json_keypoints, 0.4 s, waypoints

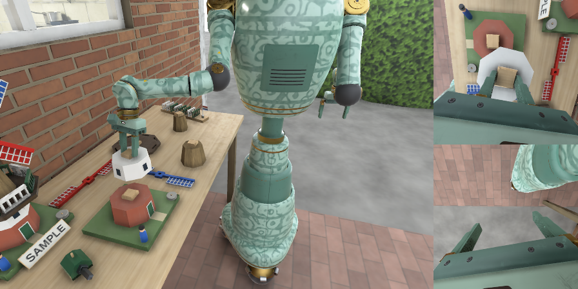R 133 -320 887, -1 0 -100, 0 100 0, 110. L -340 541 950, -20 9 -98, 40 92 0, 40. Base. Camera -1036 196 1402, 86 5 -51, 6 -100 -1
{"right": {"points": [133.6, -320.4, 1007.3, 133.0, -384.9, 887.0, 132.7, -254.9, 887.6]}, "left": {"points": [-316.2, 529.7, 1066.8, -328.5, 567.8, 949.9, -352.3, 513.2, 949.7]}, "base": [0.0, 0.0, 0.000]}

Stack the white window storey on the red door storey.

{"right": {"points": [134.0, -320.5, 1007.3, 133.4, -384.9, 887.0, 133.1, -254.9, 887.6]}, "left": {"points": [-389.5, 519.0, 1056.0, -415.9, 536.8, 939.8, -421.1, 517.1, 939.8]}}
